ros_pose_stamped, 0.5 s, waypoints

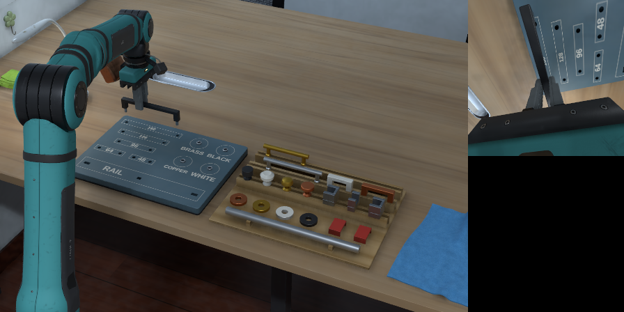R 827 92 845, -1 0 -100, -99 16 1, 13. Camera -801 -661 1935, 78 24 -58, 28 -96 -2
pose: {position: {x: 0.8273, y: 0.0917, z: 0.8454}, orientation: {x: 0.648, y: -0.762, z: -0.001, w: 0.004}}
gripper: {position: 0.0133}

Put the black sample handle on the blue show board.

pose: {position: {x: 0.8269, y: 0.0932, z: 0.8236}, orientation: {x: 0.647, y: -0.763, z: -0.002, w: 0.002}}
gripper: {position: 0.0002}
